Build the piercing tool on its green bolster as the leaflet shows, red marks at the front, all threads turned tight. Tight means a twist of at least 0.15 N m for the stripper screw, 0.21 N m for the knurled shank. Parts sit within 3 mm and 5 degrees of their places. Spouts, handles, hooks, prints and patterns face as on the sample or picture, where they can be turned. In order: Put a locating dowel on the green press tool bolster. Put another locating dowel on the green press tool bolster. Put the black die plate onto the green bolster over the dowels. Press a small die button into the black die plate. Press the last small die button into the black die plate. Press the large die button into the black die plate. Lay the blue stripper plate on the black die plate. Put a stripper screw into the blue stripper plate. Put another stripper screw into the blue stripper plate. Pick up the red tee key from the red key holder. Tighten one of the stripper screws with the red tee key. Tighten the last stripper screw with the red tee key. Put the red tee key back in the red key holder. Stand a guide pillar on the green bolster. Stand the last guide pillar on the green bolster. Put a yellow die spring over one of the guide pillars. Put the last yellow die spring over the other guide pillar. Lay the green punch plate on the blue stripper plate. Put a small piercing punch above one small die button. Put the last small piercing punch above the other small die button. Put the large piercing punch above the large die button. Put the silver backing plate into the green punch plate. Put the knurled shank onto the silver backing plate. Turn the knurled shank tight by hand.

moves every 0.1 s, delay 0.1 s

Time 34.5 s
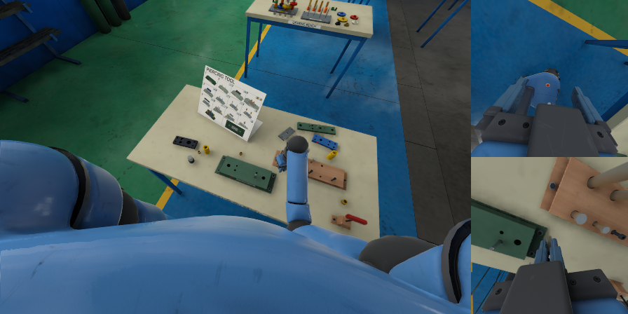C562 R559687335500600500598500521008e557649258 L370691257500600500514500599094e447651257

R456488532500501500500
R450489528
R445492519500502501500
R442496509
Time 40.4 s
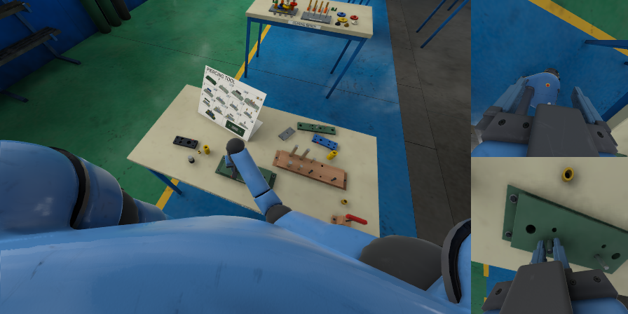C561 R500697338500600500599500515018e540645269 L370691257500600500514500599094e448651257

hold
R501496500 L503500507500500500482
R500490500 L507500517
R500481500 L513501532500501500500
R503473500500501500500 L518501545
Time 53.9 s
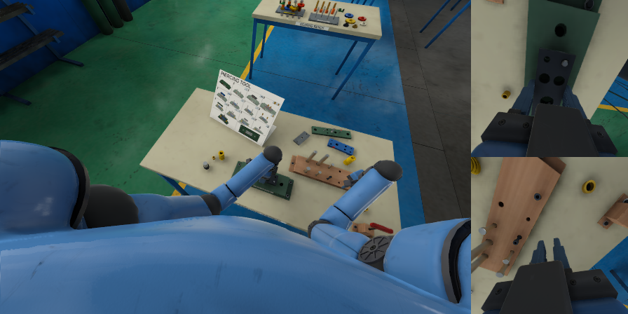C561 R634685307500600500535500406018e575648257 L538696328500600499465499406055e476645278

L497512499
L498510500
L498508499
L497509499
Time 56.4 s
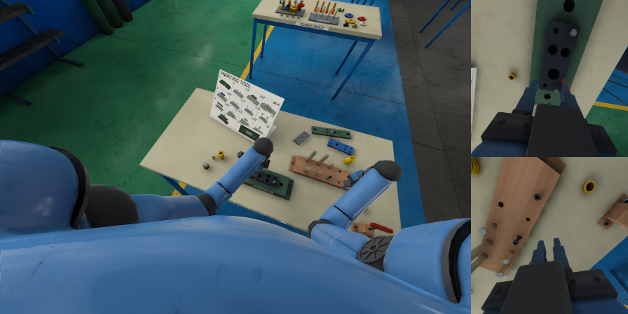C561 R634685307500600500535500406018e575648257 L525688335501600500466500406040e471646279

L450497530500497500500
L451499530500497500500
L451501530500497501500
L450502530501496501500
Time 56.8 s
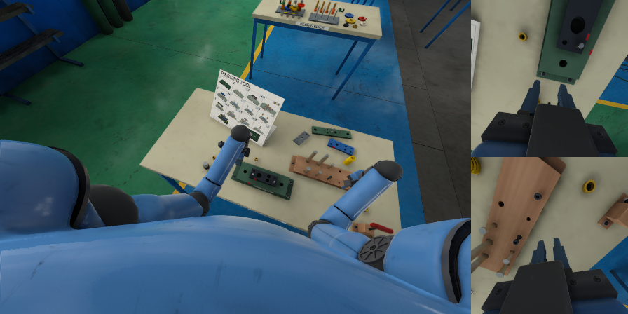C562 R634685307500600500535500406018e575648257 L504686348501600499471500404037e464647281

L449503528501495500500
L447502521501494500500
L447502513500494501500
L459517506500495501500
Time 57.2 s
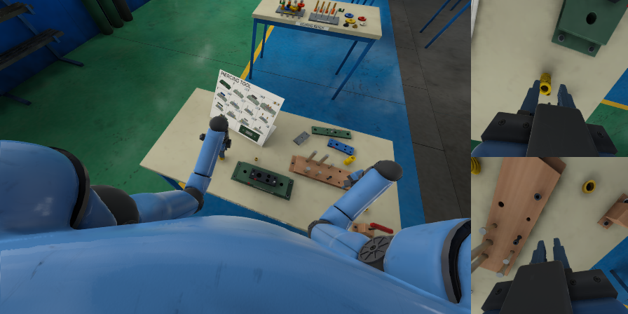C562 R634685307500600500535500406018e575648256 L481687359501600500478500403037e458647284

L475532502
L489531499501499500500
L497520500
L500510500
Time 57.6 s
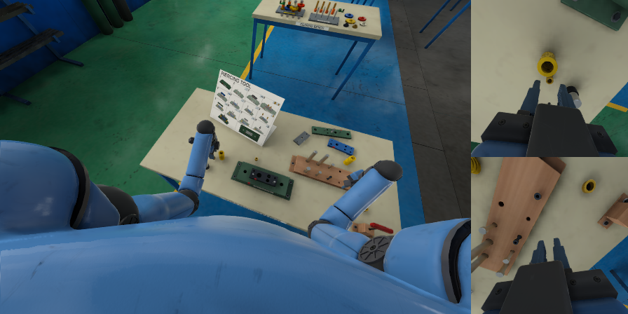C561 R634685307500600500535500406018e576648257 L468697361501600500482500402037e455648282

hold
hold
hold
hold
L500505499
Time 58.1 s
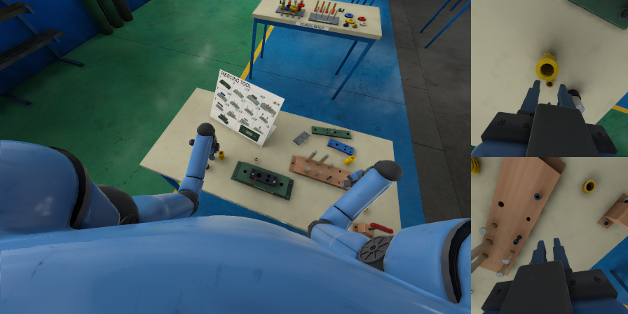C561 R634685307500600500535500406018e576648257 L468700361501600500482501402037e454648282

L500510499
L501511499
L501510500500500500471
L500507500
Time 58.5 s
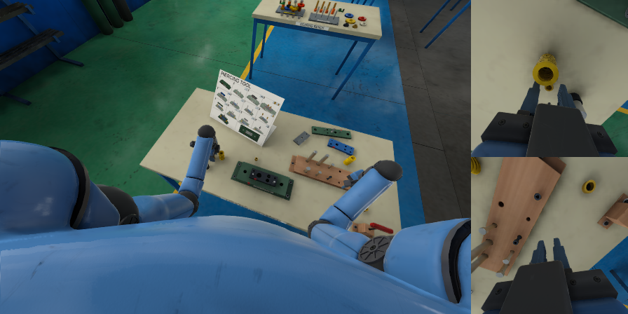C561 R634685307500600500535500406018e575648257 L468704360501600500482500402037e454648281

L500503500
hold
hold
hold
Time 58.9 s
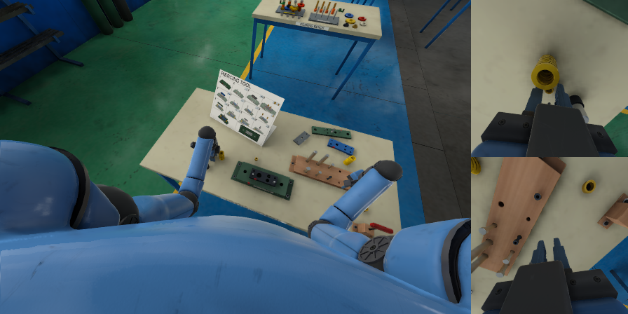C561 R634685307500600500535500406018e575648257 L468705360501600500482501402020e454648281

hold
hold
L500495500
L500489497
L504483485
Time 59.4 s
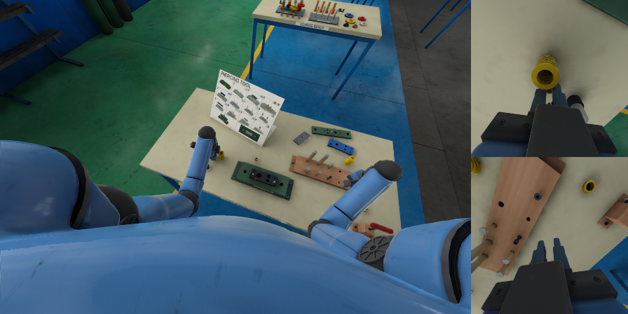C562 R634685307500600500535500406018e575648257 L468704360501600500482501402016e454648281

L508479470500499501500
L511479456
L513481447499499500500
L514484443
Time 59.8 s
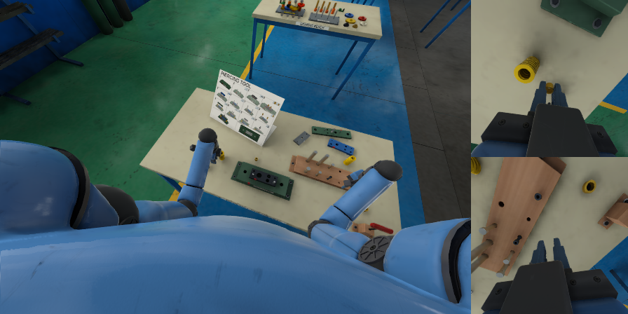C562 R634685307500600500535500406018e575648256 L472696349500600501483501401016e453650271

L515487443499499500500
L519488444
L526489448499499500500
L537491459
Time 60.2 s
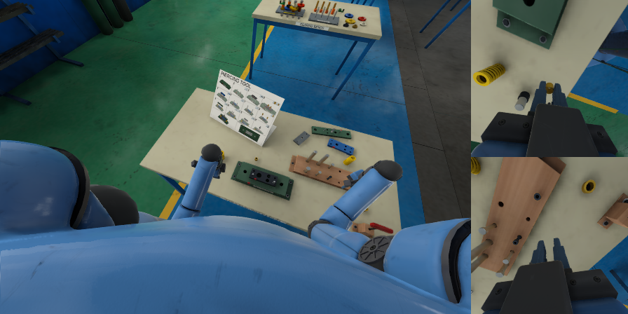C561 R634685307500600500535500406018e575648257 L479690324500600501485501401016e448651253

L548493471499498499500
L556496486
L560499500499499500500
L561501510499499500500
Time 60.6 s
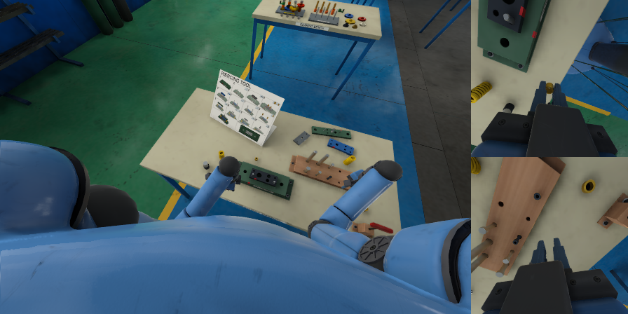C561 R634685307501600500535500406018e576648257 L498686311500600501487500401016e448651254

L560502516500498499500
L558502521
L556503523500499499500
L552503524
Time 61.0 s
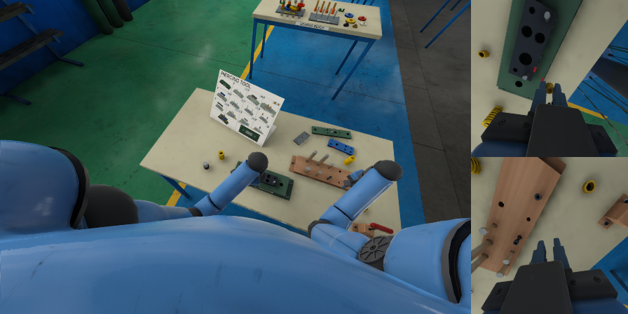C562 R634685307500600500535500406018e575648256 L524687317499600500489500401016e464649268

L546503524500499500500
L534502519
L521501512
L510501505
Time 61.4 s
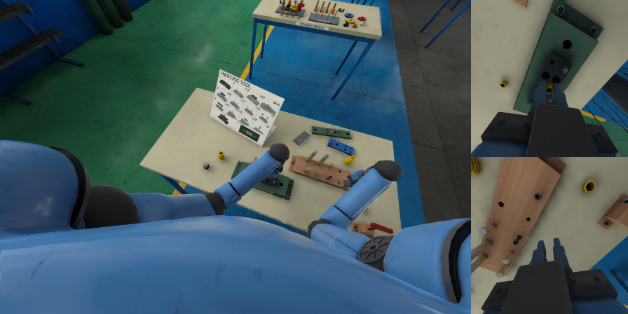C562 R634685307500600500535500406018e575648256 L543689327499600499490499400016e480643280

hold
L500499500
hold
hold
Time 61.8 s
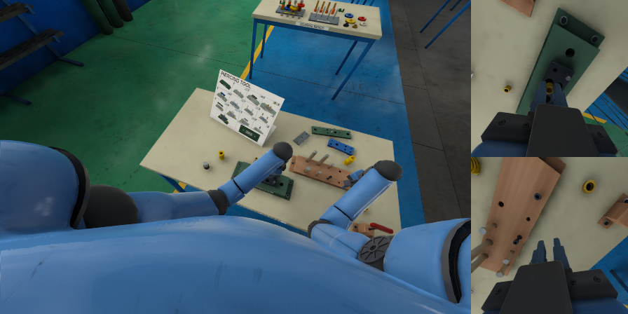C561 R634685307500600500535500406018e576648257 L546689328499600500490500400016e483642281

hold
hold
hold
L499507500
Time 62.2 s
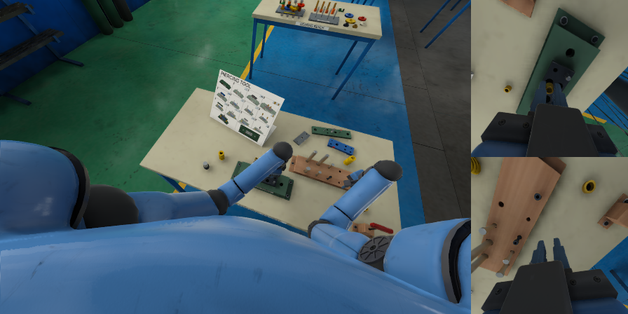C562 R634685307500600500535500406018e575648256 L545689328499600500490500400016e482642281

L499514500
L499514500
L500511500
L500511500
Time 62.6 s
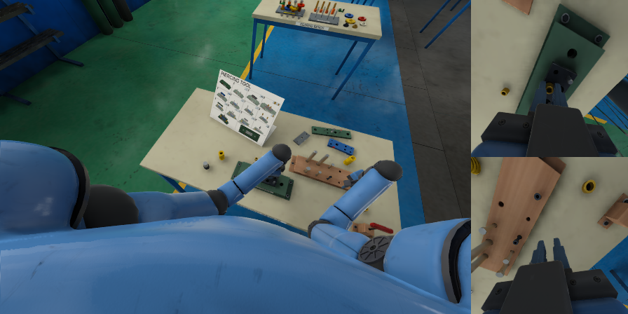C561 R634685307500600500535500406018e575648257 L545693328499600500490499401016e482642281

L500512500
L500511500
hold
hold
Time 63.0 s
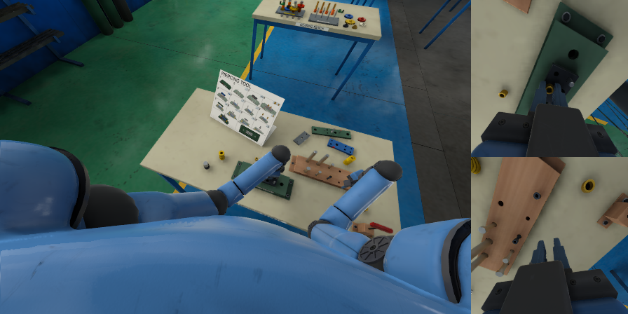C561 R634685307501600500535500406018e576648257 L546695329500600500490500400016e483642282

hold
L500506500500500500511
L500503500
L500502500
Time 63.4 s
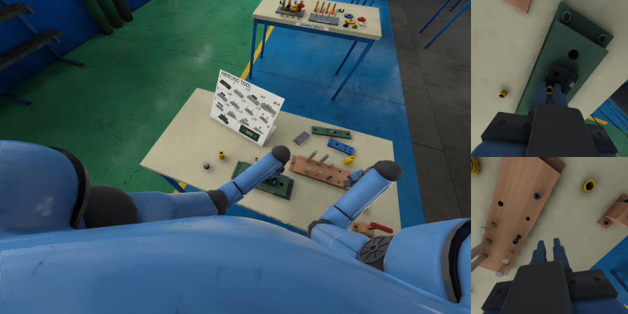C561 R634685307500600500535500406018e576648257 L546695329499600500490500400016e482642281

L500501500
hold
L500499500
hold
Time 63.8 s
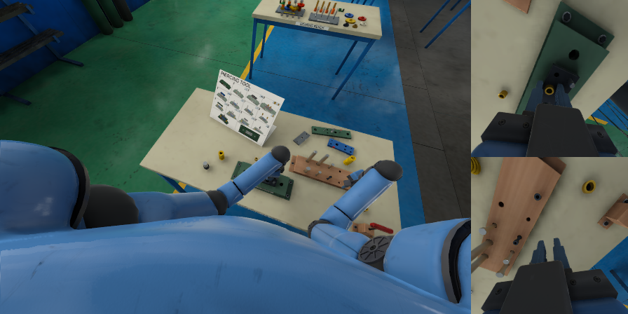C562 R634685307500600500535500406018e575648256 L545696328499600500490500400027e482642281

hold
L500500500
hold
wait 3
L500493500
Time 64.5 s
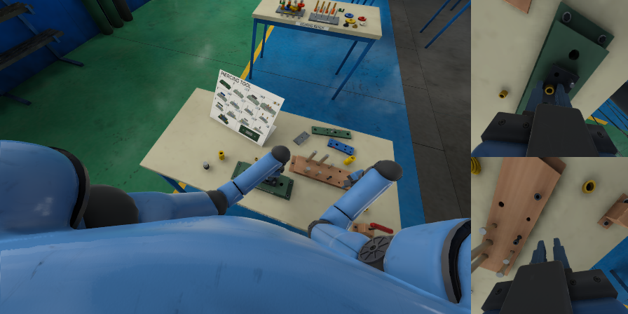C562 R634685307500600500535500406018e575648257 L545696328499600500490500400027e482642281

L500488500500500500481
L500490500
hold
hold
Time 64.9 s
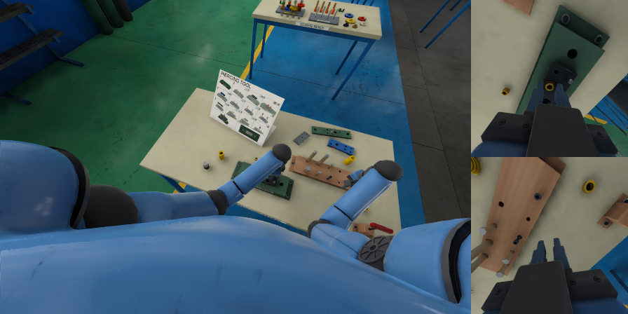C561 R634685307500600500535500406018e575648257 L545692329500600500490500400017e482642281

hold
L499503499
L499508499
L500511500
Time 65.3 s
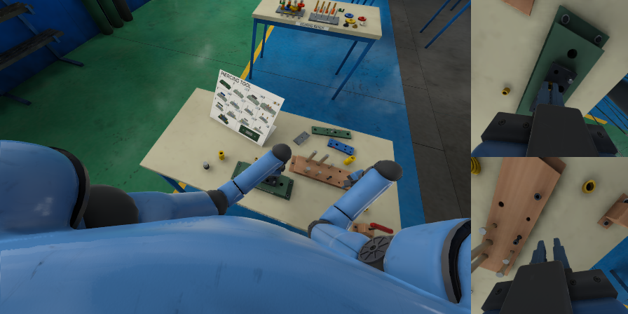C561 R634685307500600500535500406018e575648257 L545692328499600500490500400007e482642281

L500512500
L500516500
L500517500
L500515500
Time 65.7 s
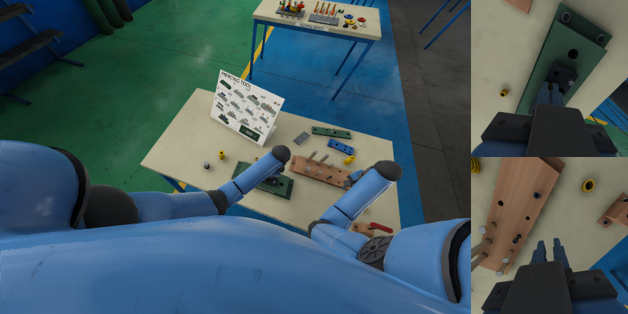C561 R634685308501600500535500406018e576648258 L546695329500600500490500400007e483642282

L500513500
hold
hold
hold
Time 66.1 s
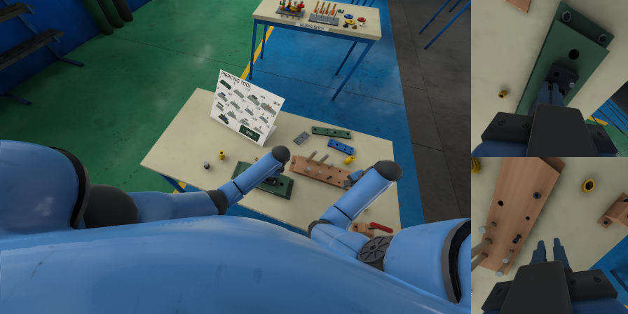C561 R634685308501600500535500406018e576648258 L546696329500600500490500400007e483642282

L500501500
L499491503500500500531
L493484519500501500500
L485485535500502500500
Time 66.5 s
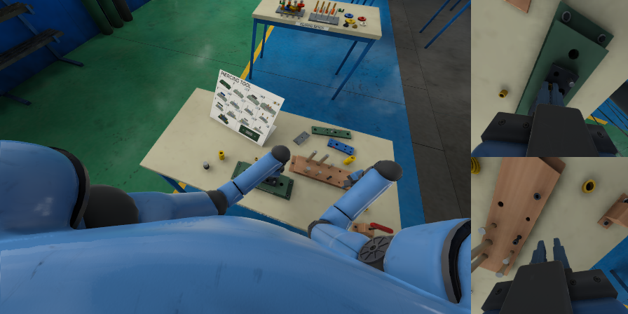C562 R634685307500600500535500406018e575648256 L545694329499600500490500400007e482642281

L480495545500502499500
L478505549500502499500
L480512548500502500500
L484516541501502500500
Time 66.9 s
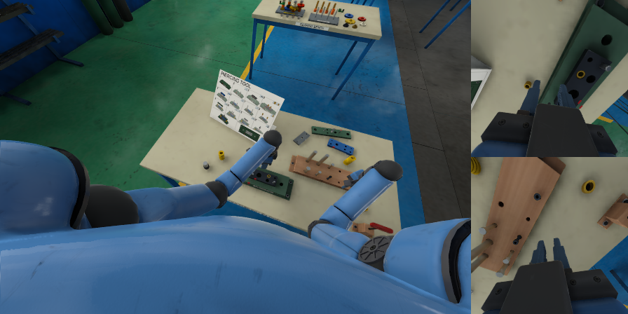C561 R634685307500600500535500406018e576648257 L537692347500600500487500401038e482639290

L490516527
L495513512
L499507503
hold
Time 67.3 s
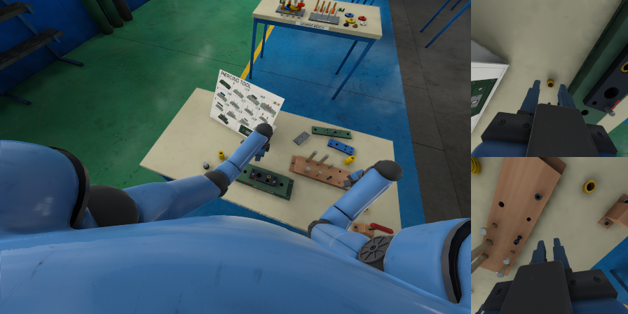C562 R634685307500600500535500406018e575648256 L532699359500600500485500401038e482635297

L500500499500500500500
hold
L500500500
hold
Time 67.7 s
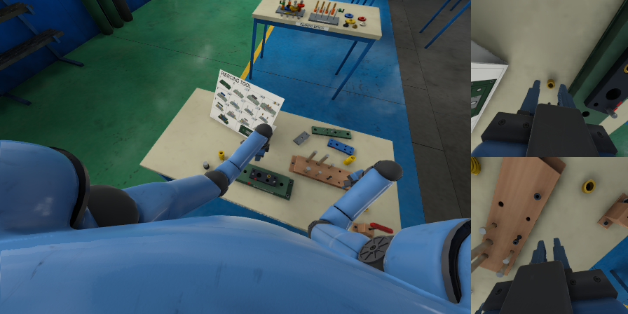C561 R634685307500600500535500406018e576648257 L532699360500600500485500401038e482635297

hold
hold
L498506498
L496512497
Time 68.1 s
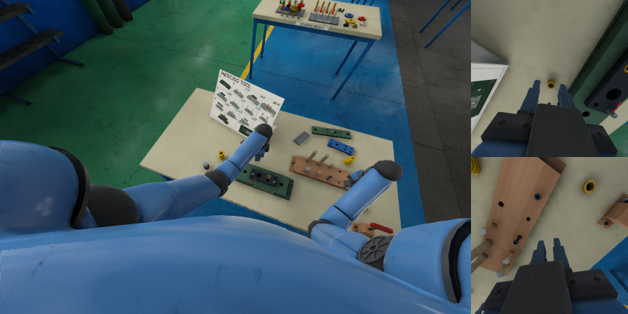C561 R634685307500600500535500406018e575648257 L532700360500600500485500401038e482635297

L497512498
L499509500500500500471
L500506500
L500503500
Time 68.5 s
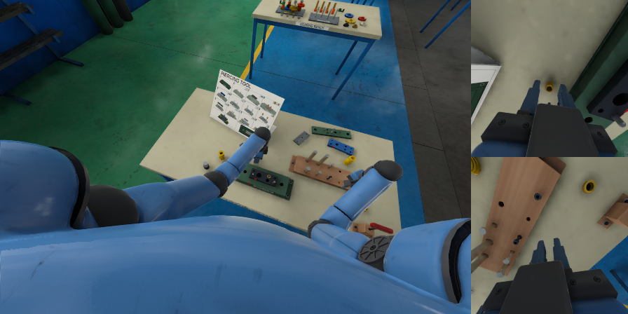C562 R634685307500600500535500406018e575648257 L531705359500600500485500401038e482636297

hold
hold
L500500500
hold
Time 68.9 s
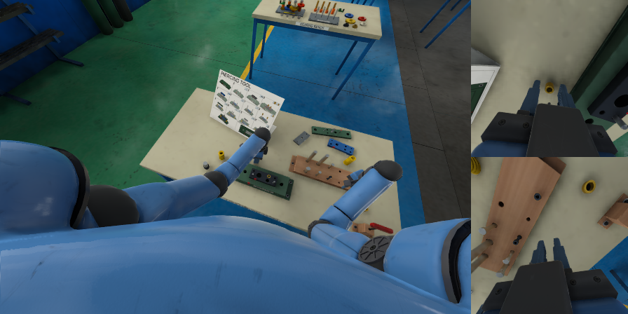C561 R634685307500600500535500406018e575648257 L531705359500600500485500401034e482636297

L500500500
hold
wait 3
L500495500
L500488498
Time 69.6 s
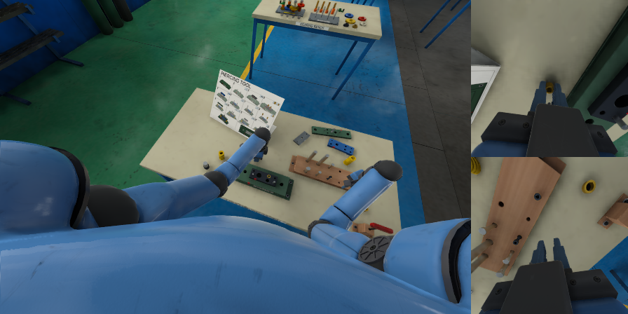C561 R634685307500600500535500406018e575648257 L531705359500600500485500401016e482636297

L502477493
L504469486
L508468472500499500500
L513473458500498500500
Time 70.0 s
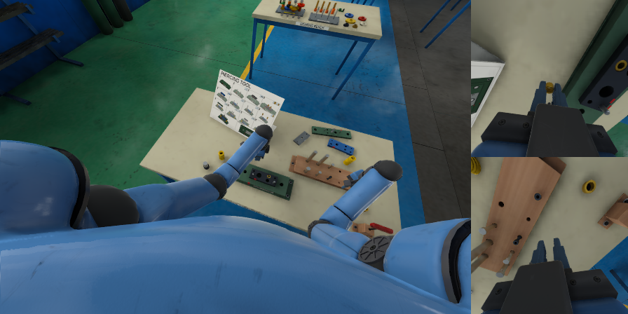C562 R634685307500600500535500406018e575648256 L532696356500600500485500401016e481637294

L515480450
L516487447499498500500
L515494450
L513499457499499500500
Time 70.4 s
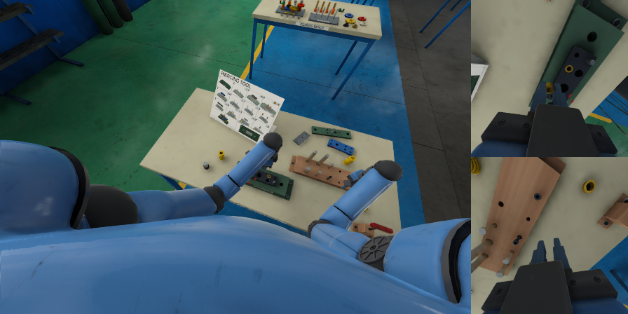C561 R634685307500600500535500406018e575648257 L538687336500600501488501401016e479642283

L509504471
L505508485500499500500
L502506494
hold
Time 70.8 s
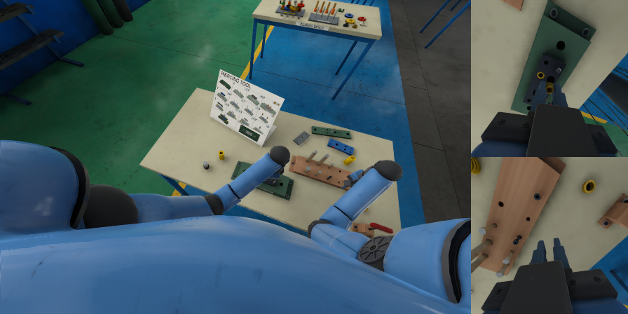C561 R634685307500600500535500406018e575648257 L543688323500600500490500401016e478644277

L500500500
hold
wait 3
L500508500
L500516500
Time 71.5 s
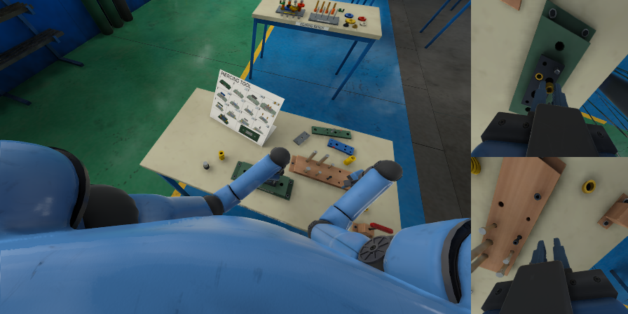C561 R634685307500600500535500406018e575648257 L543689322500600500490500401016e478645277

L500516499
L500512499
L500510500
L500513500
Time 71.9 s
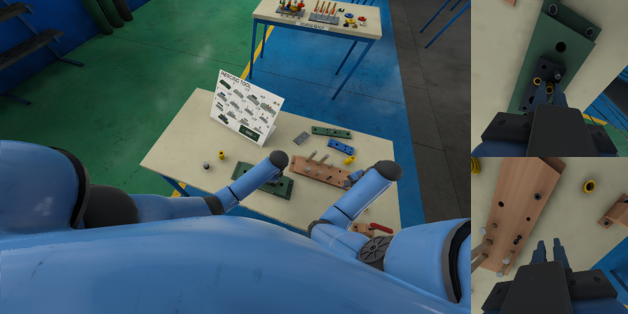C561 R634685307500600500535500406018e576648257 L543694322500600500490500401016e478645276

L500512500
hold
hold
L500506499499500501510
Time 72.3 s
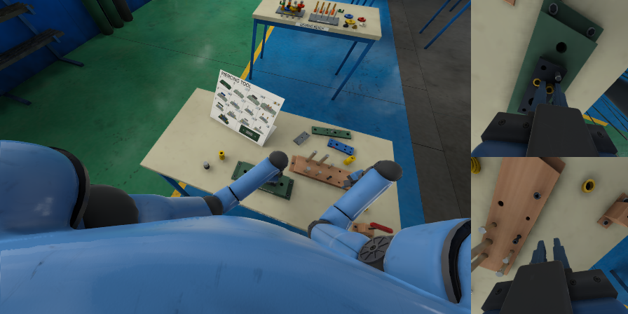C561 R634685307501600500535500406018e576648257 L543695323501600501490501401016e478645277

L500504499
L500502499
L500501499
L500500500
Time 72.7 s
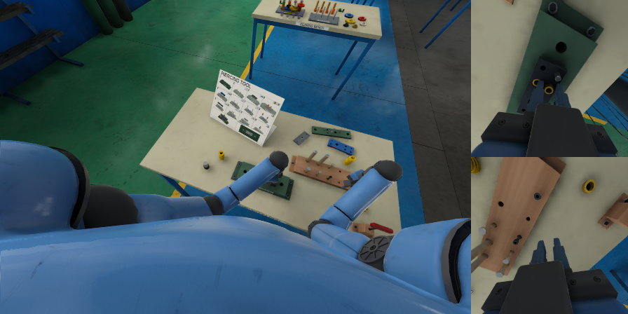C561 R634685307500600500535500406018e575648257 L543696322500600500490500401026e478645276

hold
hold
hold
hold
L500493500
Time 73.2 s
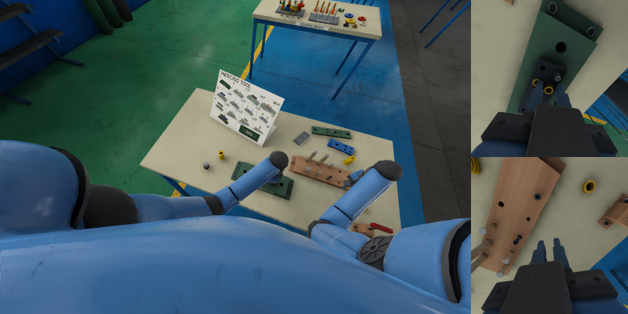C561 R634685307500600500535500406018e575648257 L543696322500600500490500401026e478645276

L500488500500500500481
L500490500
L500495500
hold
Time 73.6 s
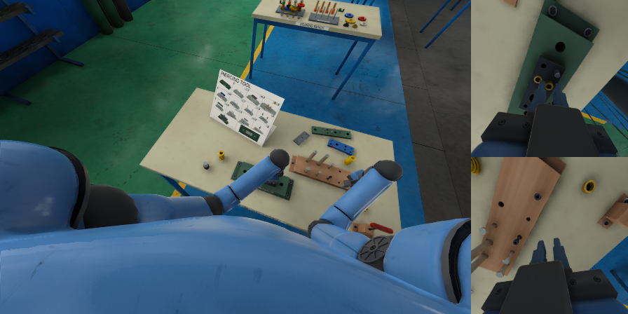C561 R634685307500600500535500406018e575648257 L543692322500600500490500401011e478645277

L500500500
L500505500
L500509500
L499511499
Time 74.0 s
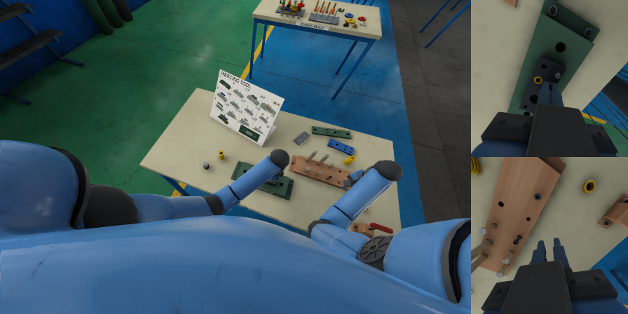C561 R634685307500600500535500406018e575648257 L543693322500600500490500401005e478644277

L499513499
L499517499500500500500
L499518500
L499515500
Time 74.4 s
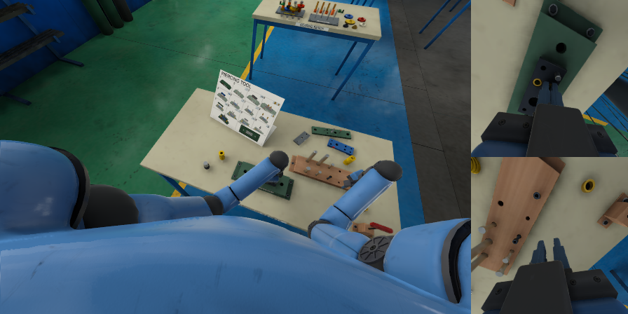C561 R634685307501600500535500406018e576648257 L544696323501600501490501401005e479645277

L499513499
L499514499
hold
hold
R507503499500501500528 L499502499
